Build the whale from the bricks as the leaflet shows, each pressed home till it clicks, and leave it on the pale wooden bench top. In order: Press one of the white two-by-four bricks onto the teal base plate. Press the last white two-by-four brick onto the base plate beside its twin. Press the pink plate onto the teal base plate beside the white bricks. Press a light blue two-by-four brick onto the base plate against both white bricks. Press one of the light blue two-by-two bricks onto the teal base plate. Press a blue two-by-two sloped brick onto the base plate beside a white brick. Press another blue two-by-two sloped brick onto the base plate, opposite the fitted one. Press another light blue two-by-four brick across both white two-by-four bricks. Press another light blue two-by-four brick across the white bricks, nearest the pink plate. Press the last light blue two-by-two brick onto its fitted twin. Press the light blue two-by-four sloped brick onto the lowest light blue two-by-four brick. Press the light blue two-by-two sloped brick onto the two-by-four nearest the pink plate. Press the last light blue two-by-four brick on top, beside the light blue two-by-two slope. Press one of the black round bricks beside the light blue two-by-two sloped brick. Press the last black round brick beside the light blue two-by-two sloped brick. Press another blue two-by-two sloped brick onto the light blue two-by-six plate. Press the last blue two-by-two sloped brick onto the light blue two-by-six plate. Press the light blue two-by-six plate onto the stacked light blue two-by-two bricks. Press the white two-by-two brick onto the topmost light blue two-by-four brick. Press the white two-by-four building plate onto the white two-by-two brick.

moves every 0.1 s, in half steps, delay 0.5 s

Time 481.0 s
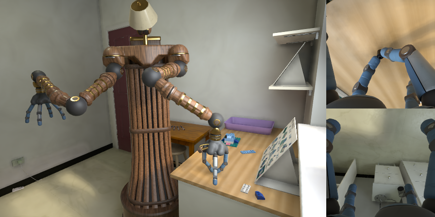C511 R298569549500600500526500404195t500390679i609500679m500609679r391500679e378539499 L565634481500600500403500526009t500514678i628500671m500485678r375500674e483505506

L556472590500484500500e532490486
L563474602502482501500e544496483
L568476608502480501500e551500480
L568480611500480500500e561508480
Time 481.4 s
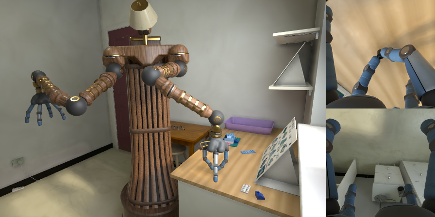C511 R298569548500600500526500404195t500390679i609500679m500609679r391500679e378539499 L567629485500600500403500524009t500514678i621500675m500485678r376500674e484501505

L568480611500480500500e571510480
L568480611502480501500e578512480
L568484611502480501500e584518482
L568484611501480498500e593522488
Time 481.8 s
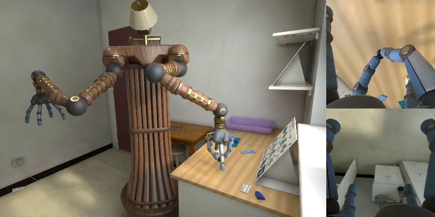C511 R298569549500600500526500404195t500390679i609500679m500609679r391500679e378539499 L579623504500600500401500511009t500514678i621500675m500485678r376500674e493499501

L568484611501480498500e599524492
L567488609502480501500e610526498
L568490611502480501500e617530505
L568492611500482500500e619530512
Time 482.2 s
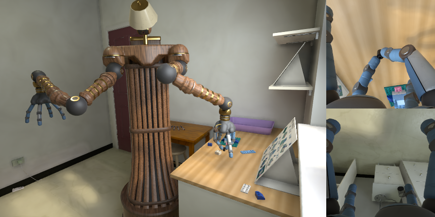C511 R298569549500600500526500404195t500390679i609500679m500609679r391500679e378539499 L594619528500600500400500496009t500514678i621500675m500485678r376500674e511502497

L566496607501482498500e618528521
L558500594501482498500e603526525
L546502577500486500500e583524525
L532504555500492500500e555520520
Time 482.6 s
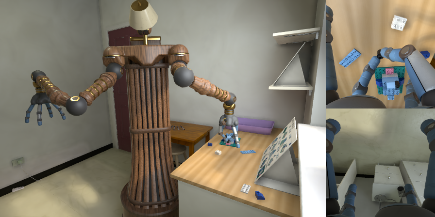C511 R298569549500600500526500404195t500390679i609500679m500609679r391500679e378539499 L611615555500600500402500479009t500514678i621500675m500485678r376500674e536508496

L519506531501494498500e529508511
L508504513e508502503
L501500506e497502500
hold
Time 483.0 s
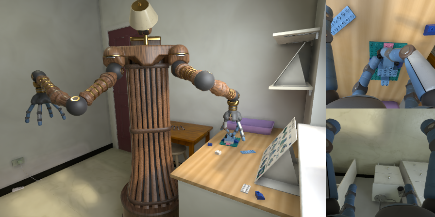C511 R298569549500600500526500404195t500390679i609500679m500609679r391500679e378539499 L623615574500600500405500467009t500513678i621500675m500485678r376500674e560514501

hold
L498506503
L496510505
L496518505
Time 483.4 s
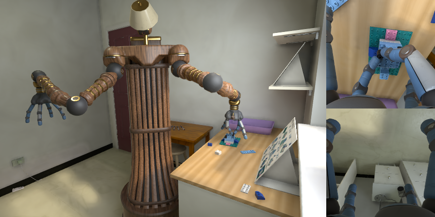C511 R298569549500600500526500404195t500390679i609500679m500609679r391500679e378539499 L627616580500600500407500464009t500513678i621500675m500485678r376500674e565515503

L498524503
L499522502
L499514502
L499508502
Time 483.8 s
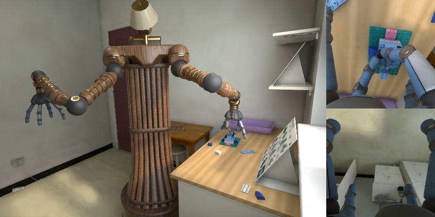C511 R298569549500600500526500404195t500390679i609500679m500609679r391500679e378539499 L626617580500600500407500464009t500514678i621500675m500485678r376500674e565516503

L500506503
L500508503
L500508503
hold
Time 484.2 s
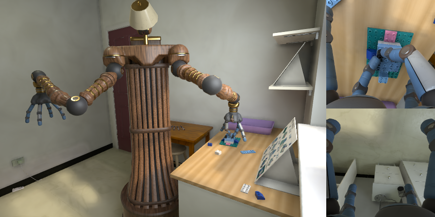C511 R298569549500600500526500404195t500390679i609500679m500609679r391500679e378539499 L626621580500600500407500464009t500514678i621500675m500485678r376500674e565519504

hold
hold
L502506501
L502508501
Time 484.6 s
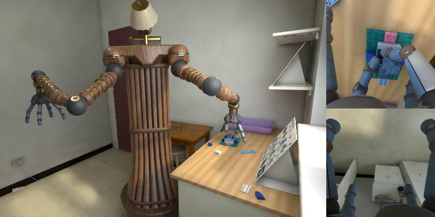C511 R298569549500600500526500404195t500390679i609500679m500609679r391500679e378539499 L626623581500600500407500464009t500513678i621500675m500485678r376500674e564520504

L500508503
hold
hold
L500506503t500489494m500517490r497500499
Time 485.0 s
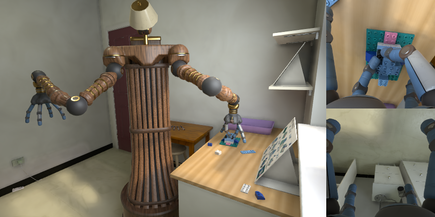C511 R298569549500600500526500404195t500390679i609500679m500609679r391500679e378539499 L626623581500600500407500464009t500513678i621500675m500485678r376500674e564520504

L500504503t500500501m500501500r499500500
L500502503t500501500m500499500
L500500503t500501500m500499500
Lt500502499m500498499
L502498501t500503499i502500499m500498499r498500499
L500488500t500505499i503500498m500496500r496500498
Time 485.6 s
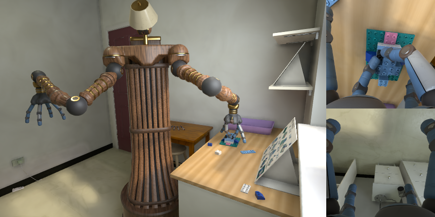C511 R298569549500600500526500404195t500390679i609500679m500609679r391500679e378539499 L626623581500600500407500464009t500514678i621500675m500485678r375500674e564521504

L497478500500502500500e496482495
L486474502500508500500t500503501i512500492r491500494
L469474502500518500500t500504501i515500490m500496501r489500492
L441484500500532500500t500509501i516500489m500490501r484500488
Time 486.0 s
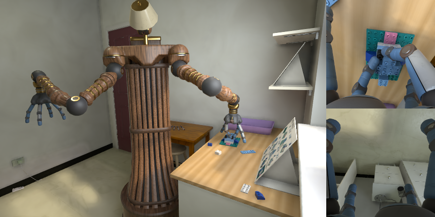C511 R298569549500600500526500404195t500390679i609500679m500609679r391500679e378539499 L626623581500600500407500464014t500516678i621500675m501483678r377500675e564520504

L414498497499546502500t500509501i513500490e417522482
L391514498499558502500i509500493e392538486
L381526498500566500500t500503500r495500496e369548494
L388534498500562500500r495500496e367548503
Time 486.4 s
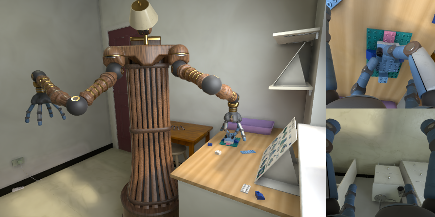C511 R298569549500600500526500404195t500390679i609500679m500609679r391500679e378539499 L622618581501600500404501471023t500522678i631500669m500479678r370500670e561518502

L405538498500552503500i501500499r495500496e383542512
L436536501500536503500r495500496e416532514
L463530503499520502500e450520511
L484518501499508502500r498500498
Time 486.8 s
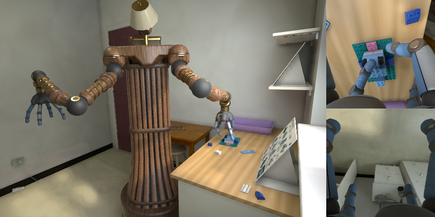C511 R298569549500600500526500404195t500390679i609500679m500609679r391500679e378539499 L603619580501600500400501506041t500530679i644500659m500470679r361500664e538526500

Li502500498r498500498
hold
Lr497500497
L500500503
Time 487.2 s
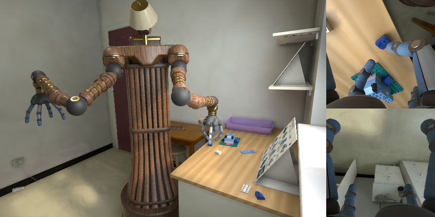C511 R298569549500600500526500404195t500390679i609500679m500609679r391500679e378540499 L584628580501600500409500541042t500531679i645500659m500469679r356500659e519534503

L500508503
L500518503r496500496
L502522501
L502522501
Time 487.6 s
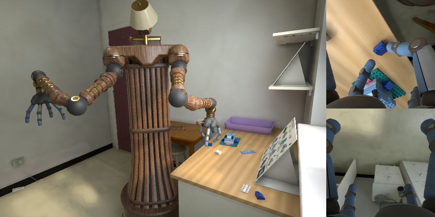C511 R298569548500600500526500404195t500390679i609500679m500609679r391500679e378539499 L583628579500600500409500542042t500531679i644500659m500469679r356500660e518534503

L502518501
L502512501
hold
L500502503
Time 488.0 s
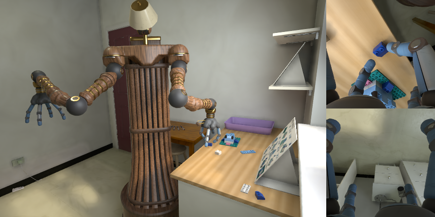C511 R298569549500600500526500404195t500390679i609500679m500609679r391500679e378539499 L583631579500600500409500542042t500531679i644500659m500469679r357500660e518536504

Lt500498500i502500498m500503500r497500497
L502500501t500496500m500505500
Lt500496500m500505500
Lt500496500m500506499r497500497
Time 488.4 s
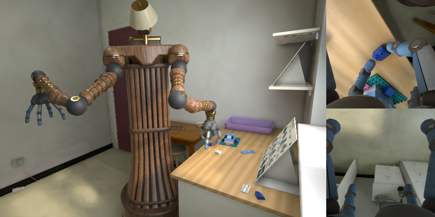C511 R298569549500600500526500404195t500390679i609500679m500609679r391500679e378539499 L583634579500600500409500542042t500531679i644500659m500469679r357500660e518537504

Lt500496500m500506499
Lt500496500m500505500
Lt500501500m499500500
Lt500492495i501500499m499512493r498500498
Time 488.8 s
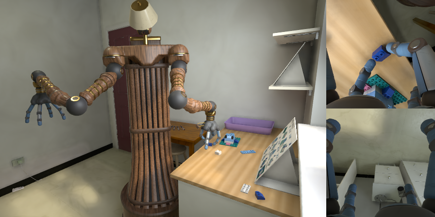C511 R298569549500600500526500404195t500390679i609500679m500609679r391500679e378539499 L583634579500600500409500542036t500528679i643500660m500472679r357500661e518537504

Lt500483491i497500502m500525485r501500501
Lt500477486i494500505m500532478r505500504
Lt500478487i492500506m501531480r507500505
Li494500504r508500506
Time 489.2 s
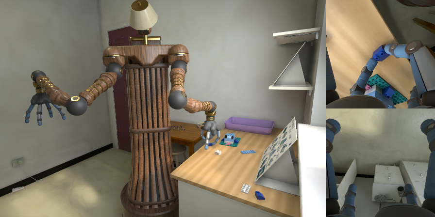C511 R298569549500600500526500404195t500390679i609500679m500609679r391500679e378539499 L583634579500600500409500542029t500525679i643500660m500477679r358500661e518537504

Li496500503m500531480r508500506
Li499500501r508500505
Lr505500503
L500498503
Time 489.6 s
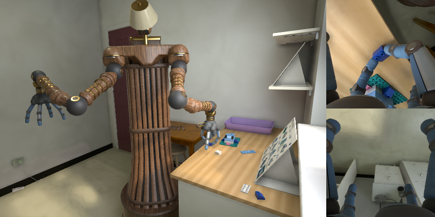C511 R298569549500600500526500404195t500390679i609500679m500609679r391500679e378539499 L583634579500600500409500542025t500523678i636500666m500479677r362500664e518537504

L500486503r504500502
L503472500500502500500
L510460497499504502500i499500500r505500503e504478488
L520450492499508502500r505500502e508478489
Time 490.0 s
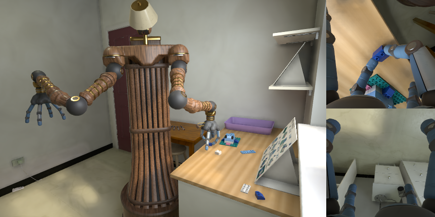C511 R298569549500600500526500404195t500390679i609500679m500609679r391500679e378539499 L583634579500600500409500542025t500523677i629500671m500479677r372500671e518537504

L539448484500518500500e509482491
L559452473500526500500i495500503r503500501
L581462460500536500500i493500504r504500502
L595474453500544500500
